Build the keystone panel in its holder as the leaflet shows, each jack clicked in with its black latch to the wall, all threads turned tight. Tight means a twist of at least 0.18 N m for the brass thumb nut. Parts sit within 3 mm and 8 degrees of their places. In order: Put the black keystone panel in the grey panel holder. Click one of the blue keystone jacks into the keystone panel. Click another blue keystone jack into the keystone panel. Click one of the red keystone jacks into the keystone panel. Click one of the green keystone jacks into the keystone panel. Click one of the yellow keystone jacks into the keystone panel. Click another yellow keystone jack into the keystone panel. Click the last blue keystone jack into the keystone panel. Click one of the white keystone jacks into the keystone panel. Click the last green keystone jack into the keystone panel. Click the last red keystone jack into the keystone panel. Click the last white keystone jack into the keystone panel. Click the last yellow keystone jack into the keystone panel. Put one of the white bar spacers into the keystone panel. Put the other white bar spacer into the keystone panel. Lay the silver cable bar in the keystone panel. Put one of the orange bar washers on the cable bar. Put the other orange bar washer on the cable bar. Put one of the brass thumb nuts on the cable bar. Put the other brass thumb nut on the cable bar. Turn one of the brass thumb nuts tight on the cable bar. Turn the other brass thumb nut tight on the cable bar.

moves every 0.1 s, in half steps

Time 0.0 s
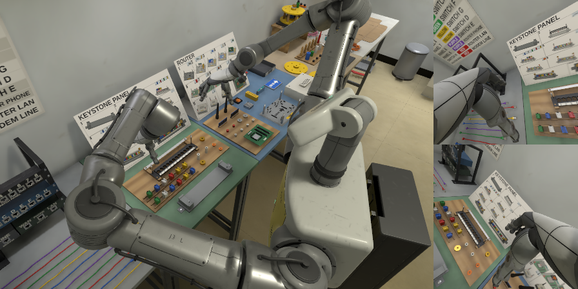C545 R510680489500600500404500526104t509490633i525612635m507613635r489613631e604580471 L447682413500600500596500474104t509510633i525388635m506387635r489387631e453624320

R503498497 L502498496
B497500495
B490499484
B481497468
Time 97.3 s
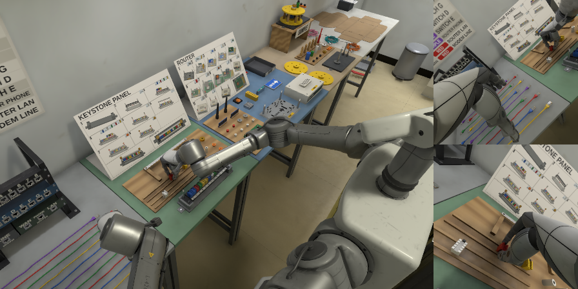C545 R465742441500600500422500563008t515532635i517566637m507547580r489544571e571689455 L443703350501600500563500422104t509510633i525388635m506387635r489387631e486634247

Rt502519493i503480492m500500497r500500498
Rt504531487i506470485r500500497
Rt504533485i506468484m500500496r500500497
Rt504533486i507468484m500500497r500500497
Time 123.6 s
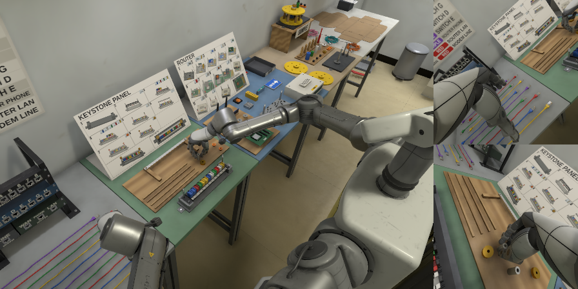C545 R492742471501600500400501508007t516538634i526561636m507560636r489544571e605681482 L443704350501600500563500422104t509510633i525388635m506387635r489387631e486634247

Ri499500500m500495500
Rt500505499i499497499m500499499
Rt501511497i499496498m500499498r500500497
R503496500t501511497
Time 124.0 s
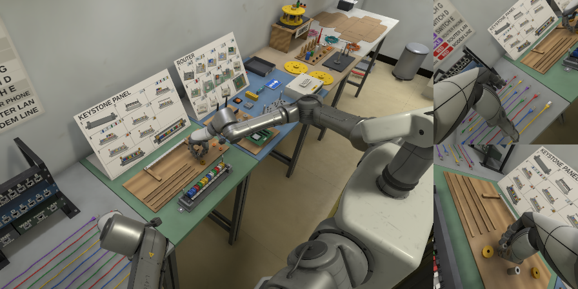C545 R492742471501600500400501508005t517538634i526560636m507559635r489544571e605681482 L443704350501600500563500422104t509510633i525388635m506387635r489387631e486634247

R503482500t501509497i499495498m500497498r500500497e498488504
R503466500t501508498m500496499r500500497e495478507
R503448500t500508498r500500497e498470510
R501430499t500508498r500500497e496462511
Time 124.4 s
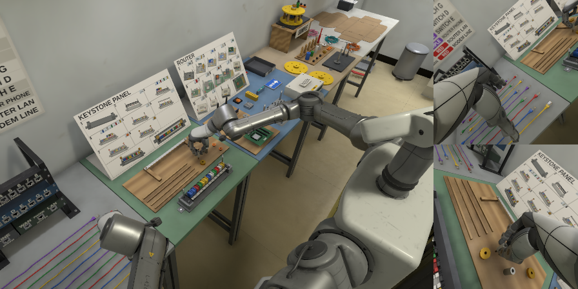C545 R492736471500600501400500508004t517539634i526560635m507559636r489544566e605677483 L443703350501600500563500422104t509510633i525388635m506387635r489387631e486634247

R506414498500502500500t501508498m499496498r500500497e499454514
R512406495500506500500t501509497i498494498r500501497e505452514
R526428490499516501500t501510497r500501497e513470512
R541458486500524500500t501511497i498493498m500495498
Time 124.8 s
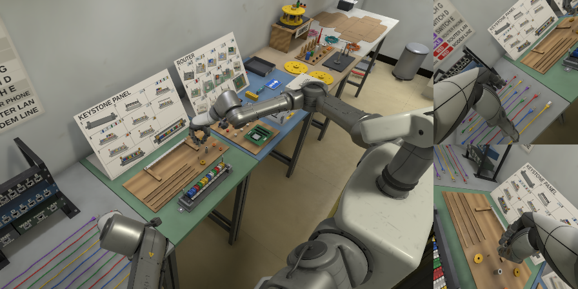C545 R495719470500600500401500514004t517540634i526561636m506558635r489545563e607669487 L443703350501600500563500422104t509510633i525388635m506387635r489387631e486634247

R549484483500530500500t501511497r500501498
R549496480500532500500t501511497
R551500479500532500500t501511496r500501499
R551500479499532499500t501511496r499501499
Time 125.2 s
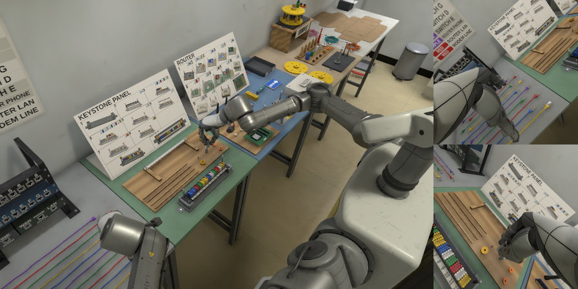C545 R504717466499600501407499535004t517540634i526560636m507558635r489546561e613672488 L443704350501600500563500422104t509510633i525388635m506387635r489387631e486634247

R549500480499530499500t500511496
R549502480500530500500t500511496
R545500482501528499500t500511496
R539502484500524497500t500511497e501506499
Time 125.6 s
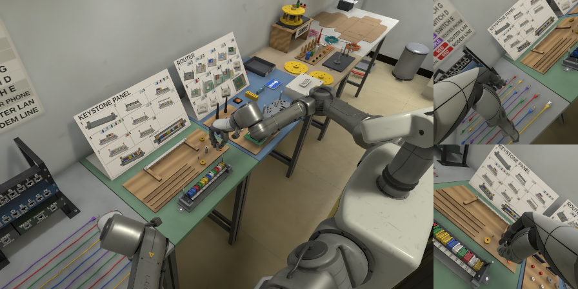C545 R514717462499600501416499555003t517540634i526560636m507558635r488546560e616675487 L443704350501600500563500422104t509510633i525388635m506387635r489387631e486634247

R530506489499518499500t500511497
R522512491500512500500t500511497
R514514495500508500500t500511496
R507514499t500511496
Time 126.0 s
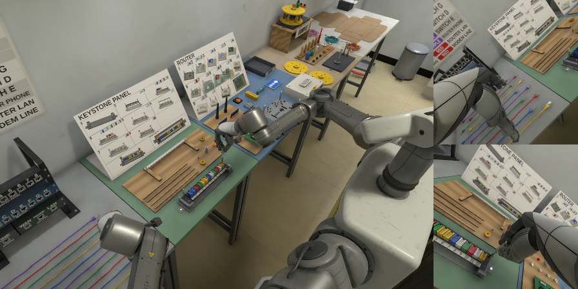C545 R519719460499600500423499563003t517540634i526560636m507558635r488546560e617677487 L443704350501600500563500422104t509510633i525388635m506387635r489387631e486634247

R503510500t500507497i499495498m500497498
Rt500507498
Rt500508498
Rt500508498r500500501
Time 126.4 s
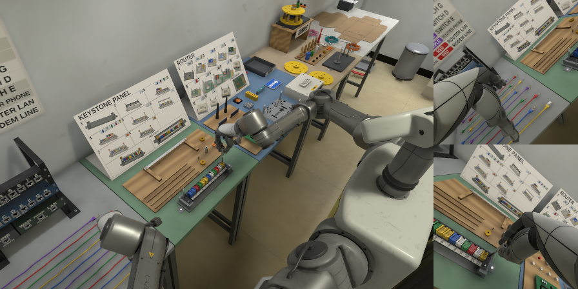C545 R519721460500600500423500564004t517539634i526560636m507558635r488546560e617678487 L443704350501600500563500422104t509510633i525388635m506387635r489387631e486634247

Rt500508498
Rt500508498
R503502497t500508498
R503504497t500508498
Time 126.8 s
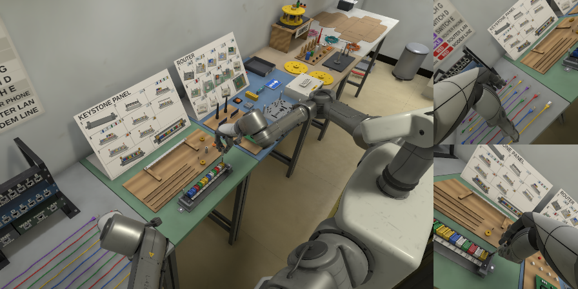C545 R519721460500600500423500563004t517539634i526560636m507558635r488546561e617678487 L443704350501600500563500422104t509510633i525388635m506387635r489387631e486634247

R504506499t500508498
R503506500t500508498
R503508500t500508497
R503508500t500508497
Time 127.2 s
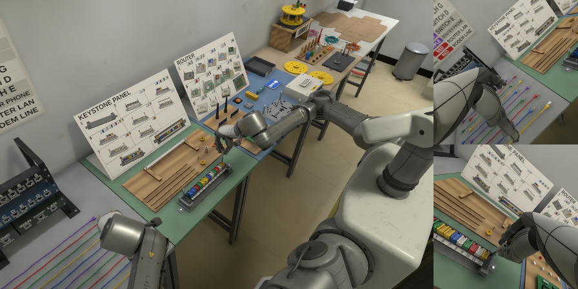C545 R519722460500600500423500563004t517539634i526560636m507558635r488546561e618679486 L443704350501600500563500422104t509510633i525388635m506387635r489387631e486634247

R503506500t500508497
Rt499508498
Rt499508498
Rt499508498
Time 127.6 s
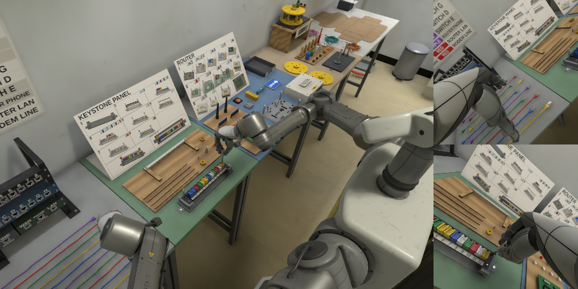C545 R519723460500600500423500563004t517539634i526560636m507558635r488546561e618680486 L443704350501600500563500422104t509510633i525388635m506387635r489387631e486634247

Rt499509498
R503502500t499509497i499496499
R504516499504500504500t499509497
R509534498508500509500t499508497
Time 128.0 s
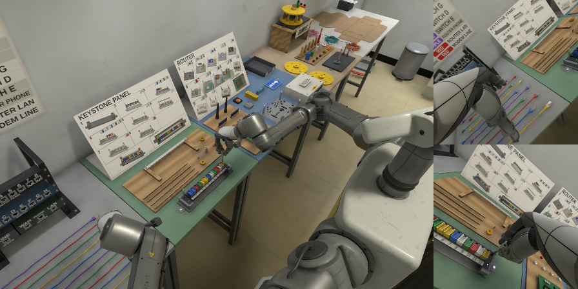C545 R519725460499600501423498563004t517540634i526561636m507559635r488546561e618681486 L443704350501600500563500422104t509510633i525388635m506387635r489387631e486634247

R507548499t499508498i499494498
R504550499t499507498e508528491
R503540500t499508498i499495498e505518493
R501526499t499508498e503514495
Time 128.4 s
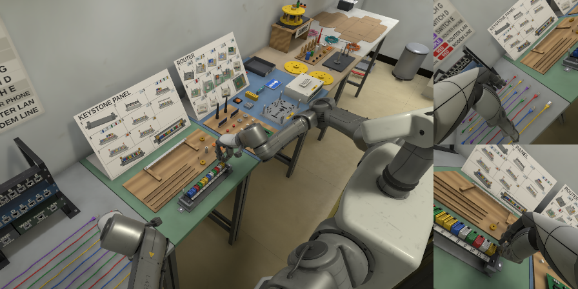C545 R519734460496600504423494563004t517539634i527560636m507559635r488546561e620687484 L443704350500600500563500422104t509510633i525388635m506387635r489387631e486634247

R503512500t499508498e500506497
Rt499508497m499497499
Rt499508497
Rt499508498
